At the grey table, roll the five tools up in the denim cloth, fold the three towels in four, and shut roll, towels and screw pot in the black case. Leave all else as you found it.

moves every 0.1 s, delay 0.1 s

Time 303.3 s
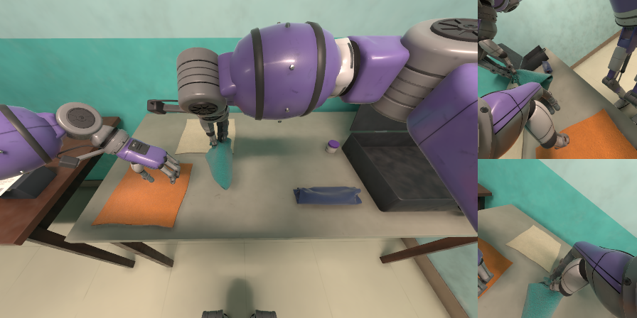C549 R484576333500600501500499600000t515536625i522551626m502548626r488547622e560520301 L444600315502600500400502500050t515485624i521421625m504421625r487420622e382537257 E500549

R505510500501500502500e507504500
R515510500500500503500e518503498
R521509500
R525509500500500502500
R526511500500500503500
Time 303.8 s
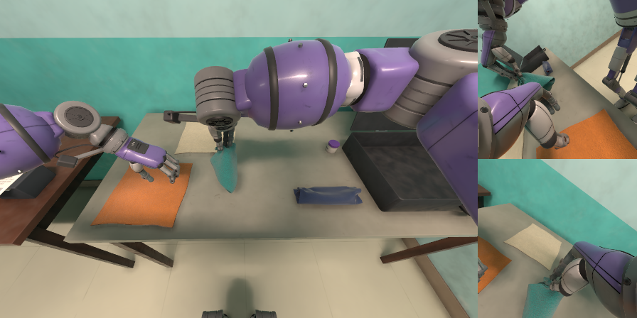C549 R489580333497600501500499600000t515536625i522551626m502548626r488547622e565523300 L444599315502600500400502500050t515485624i521421625m504421625r487420622e382536257 E500549

R524511500500500503500
R522511500500500502500
R522512500500500503500
R522513501499500503500e525506490
R522514501499500503500e524505489
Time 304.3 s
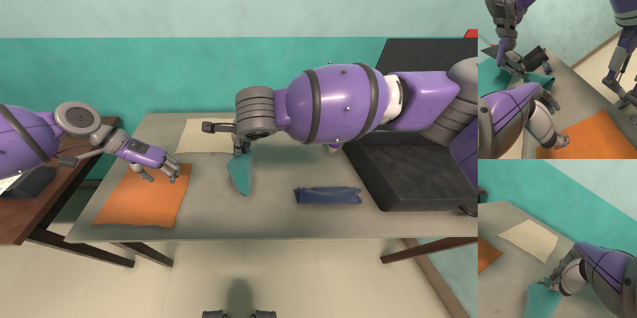C549 R502587333491600501500499600000t515536625i522551626m502548626r488547622e579528296 L444599315502600500400502500050t515485624i521421625m504421625r487420622e382536257 E500549

R521514502500500503500
R521515501500500503500
R521514501500500503500
R522514502500500503500
R521514502500500504500
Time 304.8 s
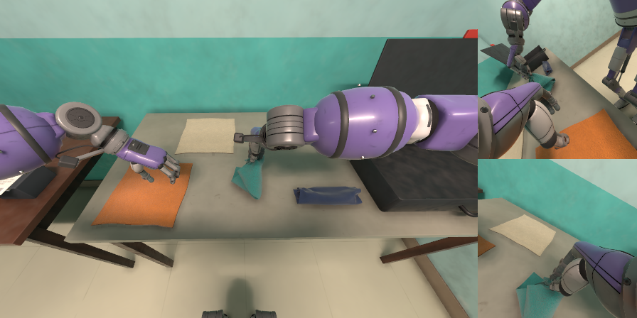C549 R513595334486599501500499600000t515536625i522551626m502548626r488547622e591533290 L444600315502600500400502500050t515485624i521421625m504421625r487420622e382537257 E500549

R520515501500500504500
R520515501500500504500e517504486
R520514502500500503500e516504486
R520514503501500503500e516507485
R520516502500500504500e515508485
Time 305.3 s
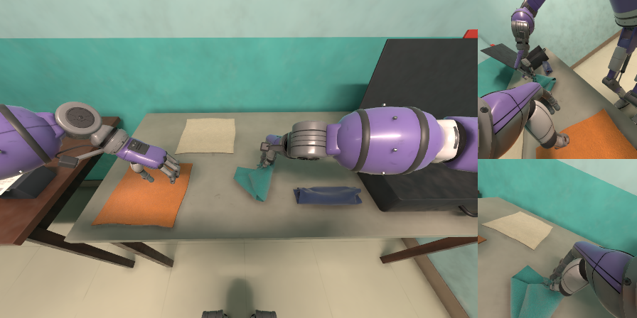C549 R524603335479598501500499600000t515536625i522551626m502548626r488547622e601536282 L444600315502600500400502500050t515485624i521421625m504421625r487420622e382537257 E500549

R520516502500500504500e513506486
R519515503500500503500
R517514503500500503500
R517514502500500504500
R517513502500500504500
